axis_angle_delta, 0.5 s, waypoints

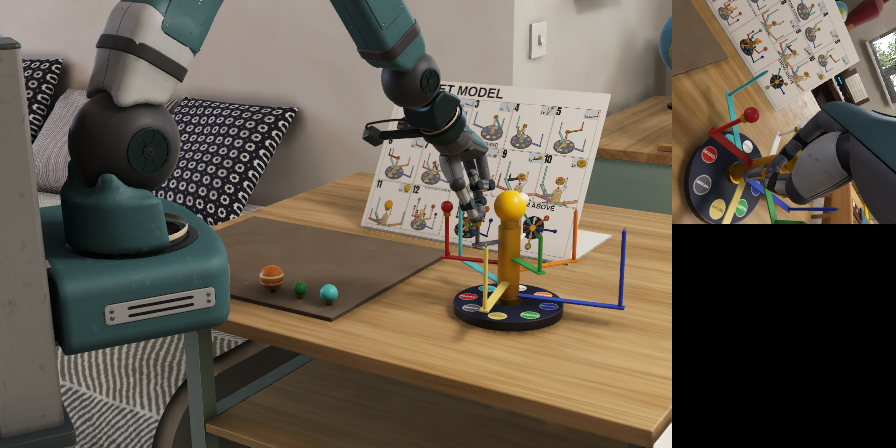R 577 124 981, 16 -21 -96, 84 54 3, 2, tips 15 33 124, 16 56 125, 7 44 66. Base. Camera -169 -1032 1372, 40 87 -29, 91 -42 -3

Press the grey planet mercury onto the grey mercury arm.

position: 0.0 -0.1 -1.3; rotation: -0.60 0.80 0.03 0.4; gripper: 0.0; thumb: 0.3 2.9 -1.3; index: 0.5 -2.8 -1.5; middle: 0.0 0.1 -0.3
base: 0.0 0.0 0.0
